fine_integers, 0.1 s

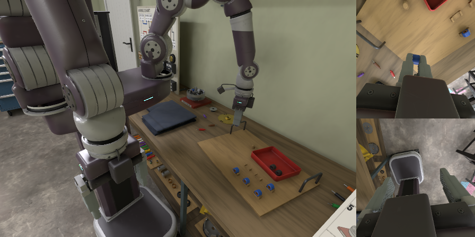R 376 -170 236, 0 0 -100, 0 -100 0, 94. L 339 387 153, 0 -1 -100, 30 -95 1, 14. Base. Camera 627 -252 555, -61 60 -51, 70 72 1
37637,-17038,23564,-31414,-1,41,9400,33867,38698,15304,30946,4808,8,1371,0,0,0

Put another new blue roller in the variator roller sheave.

37637,-17038,23566,-31417,-2,15,9400,29065,41677,15304,30575,7246,-85,0,-3,6,0
